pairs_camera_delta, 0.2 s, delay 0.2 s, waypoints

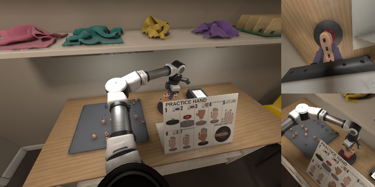R 208 19 723, -1 74 67, 11 67 -74, 27. Base. Camera 628, 0 -74 -67

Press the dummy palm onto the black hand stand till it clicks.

position x=+0 y=+0 z=+0 rotation rx=+0.0 ry=-0.1 rz=-0.2 grip=+15 | base forward=+0 left=+0 turn_left=+0.1
